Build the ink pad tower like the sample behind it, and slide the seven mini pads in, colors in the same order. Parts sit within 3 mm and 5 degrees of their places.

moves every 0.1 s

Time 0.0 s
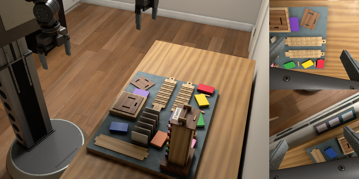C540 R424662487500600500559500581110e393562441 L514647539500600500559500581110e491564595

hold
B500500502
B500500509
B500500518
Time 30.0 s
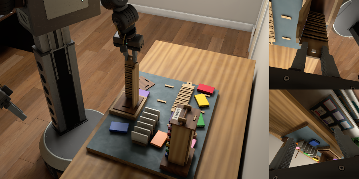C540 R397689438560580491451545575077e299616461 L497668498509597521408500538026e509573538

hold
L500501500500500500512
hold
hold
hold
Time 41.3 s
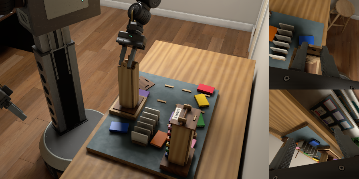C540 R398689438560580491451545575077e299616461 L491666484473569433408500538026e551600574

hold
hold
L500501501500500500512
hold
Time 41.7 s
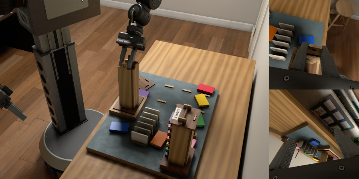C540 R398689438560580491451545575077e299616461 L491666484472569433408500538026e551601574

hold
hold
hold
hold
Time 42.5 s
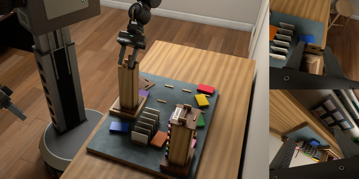C540 R398690438560580491451545575077e299616461 L491665485472569433408500538038e552599575

L509475518502498501500
L516477527506493504500
L522486535510487507500
L524504540514482509500e504485528
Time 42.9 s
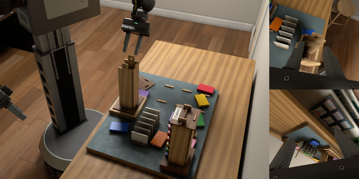C540 R397689438560580491451545575077e299616461 L498656495475573436404493528038e554591586

L522522541517479509540
L517538538519478508540
L512549535521478507540
L508557531521478506540
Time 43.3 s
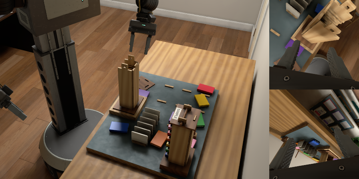C540 R398689438560580491451545575077e299616461 L505670512484585451403478494062e555592590

L506561528521479504533e496517473
L505562526520480502500
L505561525520480501500
L505563525519480500500
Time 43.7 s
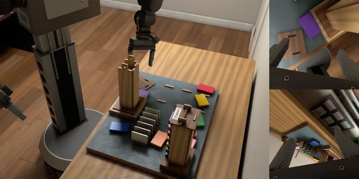C540 R397689438560580491451545575077e299616461 L507696523491596474411481459095e553601579

L506560523518481498500e490533469
L507553521516482497500e489530472
L507542516513485497500e491524479
L506529512509489497500
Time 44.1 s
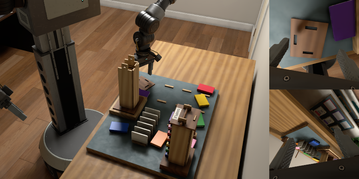C540 R398690438560580491451545575077e299616461 L510718531498600495424495435095e549614568

L504517508505493498500
L502507504502497499500
hold
hold
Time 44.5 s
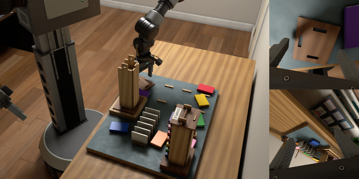C540 R398689438560580491451545575077e299615461 L511723533500600500429500430095e548617566

L500500500
hold
L500503500
L500507500
L500511500
L500512500
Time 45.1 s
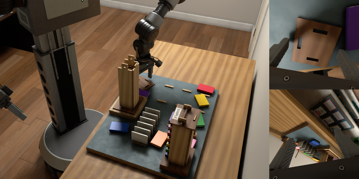C540 R398689438560580491451545575077e299615461 L511725533500600500429500430095e548619566

L500510500
hold
L500501500500500500460
L500499500500500500460
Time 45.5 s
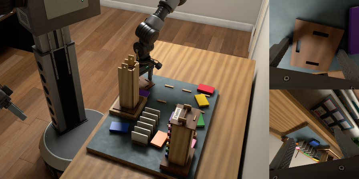C540 R398689438560580491451545575077e299615461 L511728533500600500429500430091e548621566

L500500500500500500460
L500500500500500500490
L500497500500500500490
L500490500500500500490
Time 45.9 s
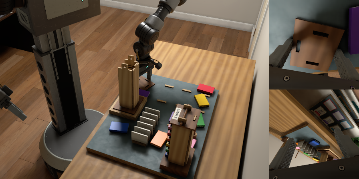C540 R398689438560580491451545575077e299615461 L511728533500600500429500430081e548621566

L500479500500503500500
L499467499499507500500
L497454498499513501500e502462504
L496444496500518501500e499452502
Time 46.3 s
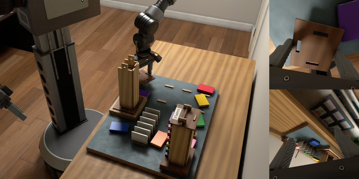C540 R398690438560580491451545575077e299616461 L511715533499600499422499437081e549611567

L495437493500522501500e496447503
L494435490499524500500
L492436487499524500500
L492436484500524500500
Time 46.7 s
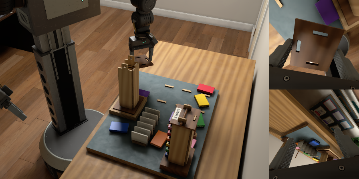C540 R398690438560580491451545575077e299616461 L508688529499600498406498466081e546590569

L490438480500524500500e482453500
L488441475500524500500e478456496
L486445468500523500500e473461489
L485451461500522499500e468467481
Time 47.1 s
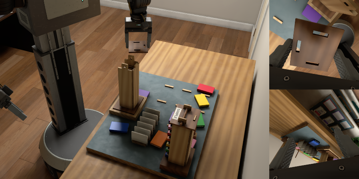C540 R398689438560580491451545575077e299616461 L504663519498600498400498500081e538571567

L484465456501520499500e465477472
L484482453501518499500
L486498454500516499500
L490513459500514499500
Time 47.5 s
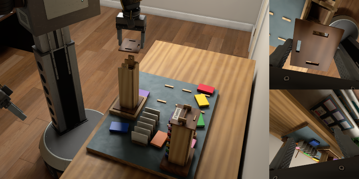C540 R397689438560580491451545575077e299616461 L497654500499600500404499527081e523565554

L494520470500511499500
L497518482500508500500
L499511491499504500500
L500505497499502500500
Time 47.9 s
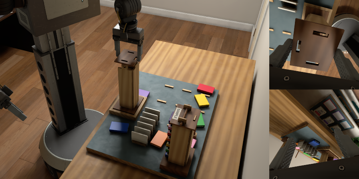C540 R398690438560580491451545575077e299616461 L495661490500600501408500539081e517570545

hold
L500500501
hold
hold
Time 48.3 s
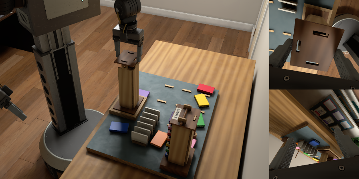C540 R398689438560580491451545575077e299616461 L495661490500600500408500539081e517571545

L501500501
L502500501
hold
hold
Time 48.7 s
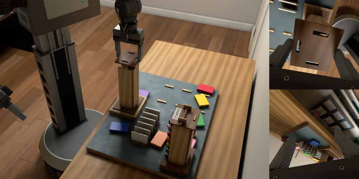C540 R398689438560580491451545575077e299616461 L495661491500600500408500539081e518571545

L500502501
L500504501
L500506500
L500508500
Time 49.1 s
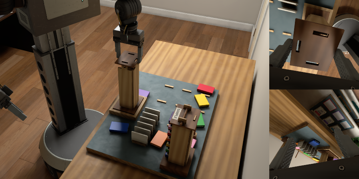C540 R397689438560580491451545575077e299616461 L495663491500600500408500539081e518571545

L500511500
L500512501
L500511500
L500509500
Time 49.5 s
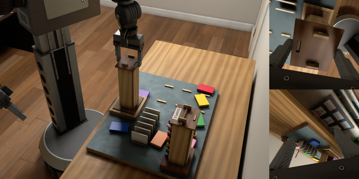C540 R398689438560580491451545575077e299616461 L495667491500600500408500539081e519575544

L500506500
hold
hold
L500500501500500500513
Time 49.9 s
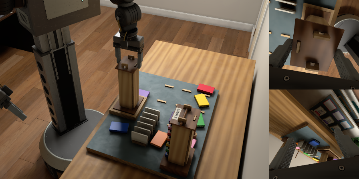C540 R397689438560580491451545575077e299616461 L495669491500600500408500539081e519575543

hold
hold
L500500500
L500499500
L500493500
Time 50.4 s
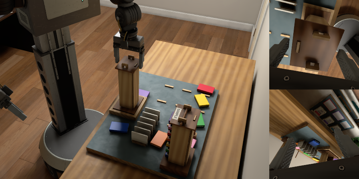C540 R398689438560580491451545575077e299616461 L495669491500600500408500539094e519575544

L500486501
L501479505
L503476512501501499500
L510483528502501498500
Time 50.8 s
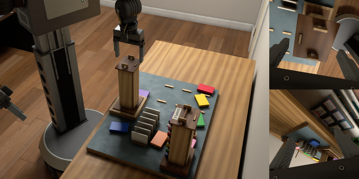C540 R397690438560580491451545575077e299616461 L496661493501600500408500540094e519570547

L516495542502501498500e520487528
L523509543500500500500
L526518535498499502500
L521518524
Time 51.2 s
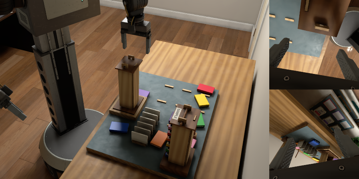C540 R397689438560580491451545575077e299616461 L504663509501600500408501540094e530569559

L513511514
L505504506
hold
L499500500
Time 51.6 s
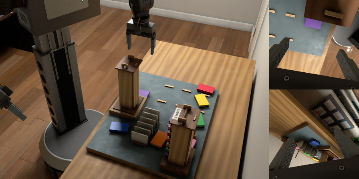C540 R397690438560580491451545575077e299616461 L507666512501600500408501540094e534571562

hold
L501501500500500501500
hold
hold
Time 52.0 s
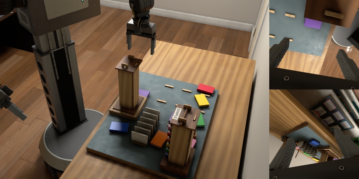C540 R398689438560580491451545575077e299616461 L508666512500600500408500540094e534571562

B500500503
B500500512
B500500525
L502500502 B500500538
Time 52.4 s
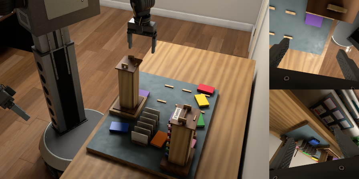C540 R402690438560579493448545573077e303616457 L509666516500600500407500536094e535571567

R503499501 B500500548
L502500502500499500500 B500500558
B500500566
R501500500 B500500572
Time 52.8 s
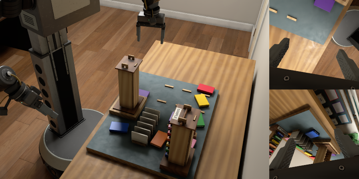C540 R428689439560580504437545563077e326616442 L520666535500600500402500519094e536571590

B500500574
L500500501 B500500576
B500500575
B500500571
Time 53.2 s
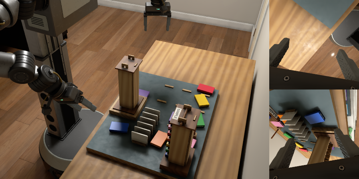C540 R460690448558580517424545547077e361616428 L528666562500600500400500497094e531571619

B500500565
B500500557
B500500548
R498500499 B500500537
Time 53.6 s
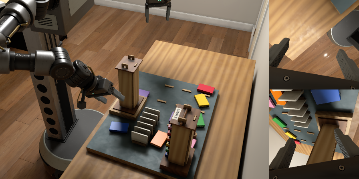C540 R483689461554580527417545533077e389616422 L530666585500600500402500479094e523571641

L500500499 B500500525
B500500511
R498500499 L499499498
L499499498
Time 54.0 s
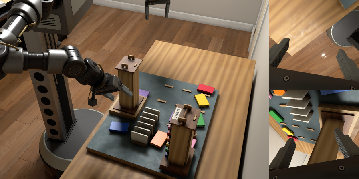C540 R488689464553580530416545529077e396616422 L529666591500600500403500474094e520571646

hold
L500500500500501500500
hold
hold
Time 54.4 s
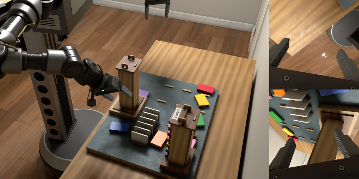C540 R488689464553580530416545529077e396616422 L529666590500600500403500475094e520571646

hold
R505501499498499500460 L498500494498501501500
R512501497496497500460 L496500487496503502500
R523501495493494501460 L493500476492505503500
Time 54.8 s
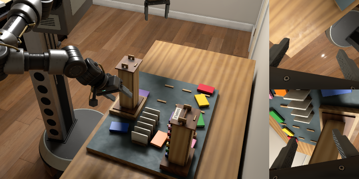C540 R490690463552580528415546526063e398617422 L528666587498600498403498477094e520572646

R533501492490490501461 L489500465488507503504
R545499489488486502500 L485500453483509504500
R553496487488483502500 L482500444480511505500
R557493486487482502500 L481499439478513504500e509523494
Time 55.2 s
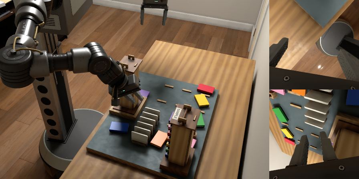C540 R507689459545586525411546503024e418622422 L522666569491597477401489491098e523578645

R558491485485482502500e568499514 L480498437476513503500e509525491
R557491486483484503500e568491519 L479498437476513503500
R557492487480486503500 L479498438476512502500
R556497487476487504500 L478498438475512502500
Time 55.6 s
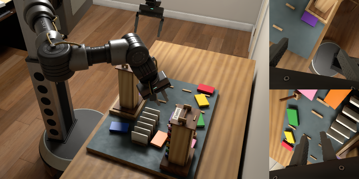C540 R531686453537592515413540471024e447620430 L514665543481584449402486514098e527590639

R553504488473488504500 L479498439475511501500
R547512489472490505500 L479498440475511501500
R541520491474491507500 L480497442476509500500
R532525493478493507500 L483497449479507500500
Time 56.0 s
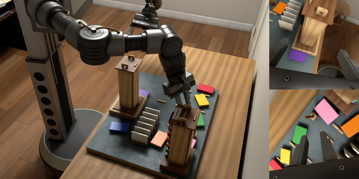C540 R551690449529595486417517447024e473617447 L505664518470562428406492533098e529607630

R525526495482494506500 L487497458483505500500e498529478
R515521496488495504500 L491498471488503500500
R508515498493497503500 L494499482492502499500
R502508498 L497499492
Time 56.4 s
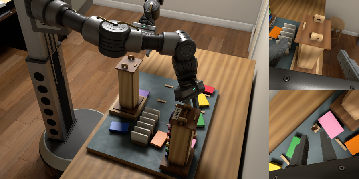C540 R558699447523593471421501439024e484620460 L501664505466548420408499539098e528616623

L498499498498500500500
hold
hold
L500500500
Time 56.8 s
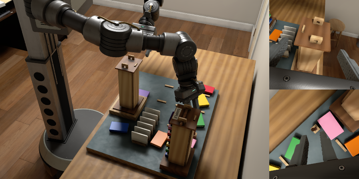C540 R558700447523593470421500439024e485621460 L501663504466547419408500539098e528617623

R501503499 L499501498
R503508498 L497503495
R504512497500500501500 L496506490
R503513496 L495508485
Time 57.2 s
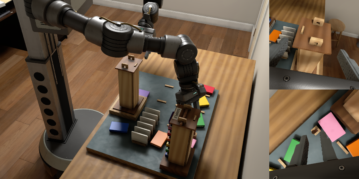C540 R560703446522593470421500439024e486622462 L500665501466547419408500539098e527618621

R502511497 L495508485
R501506498 L494507488
L496504493
L498501497
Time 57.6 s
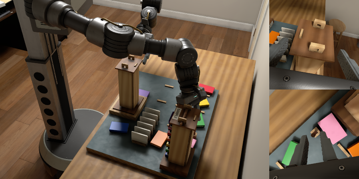C540 R560706445522593470421499439024e487624464 L498668497465547419408500539098e526620615

R500499501500500500476 L500500500500500500460
R500499500 L500500501500500500460
L500500500500500500460
L500500500500500500460
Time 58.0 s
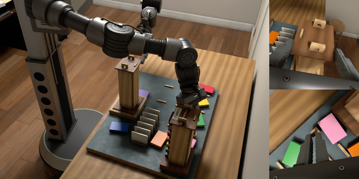C540 R560706445522593470421499439007e487624464 L498668497465547419408500539081e525620615

L500500500500500500490
L500500500500500500490
R500497501 L500500500500500500490
R500492501
R500484500501500499500
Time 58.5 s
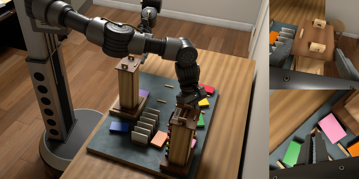C540 R560704445522593470421499439007e487623464 L498668497465547419408500539081e525621615

R499475500502501499500
R493471501506503498500
R484470502514507495500
R473473501521510494500
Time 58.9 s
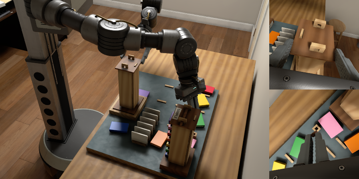C540 R557693446525594478418508443007e481618456 L498668497465547419408500539081e525620615

R464474501525512493500
R458477501527512494500e446495451
R455479502528512496500e443492457
R452481504529511498500e441493462
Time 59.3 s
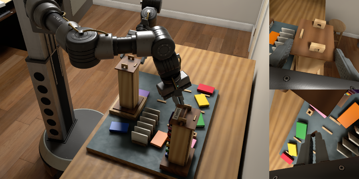C540 R541683446532594507412533466007e459615436 L498668497465547419408500539081e526621615

R450482504529510499500e439500468
R447485503529510500500e436504473 L500500501
R445484503529509501500e437507478
R443485504529508502500e437508483
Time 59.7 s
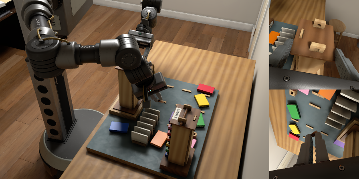C540 R520676448536585539409541495007e433616425 L498668497465547419408500539081e526621615

R443485505528507503500
R443487507528507505500
R443487508528507506500
R447487510529506507500
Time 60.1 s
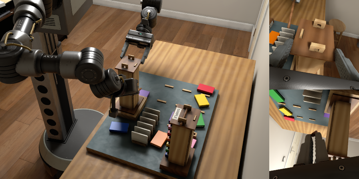C540 R497671450538567564408533520007e408617421 L498668497465547419408500539081e525620615

R453487513529506509500
R464488515527506510500
R477490515522505511500
R489492512516503509500
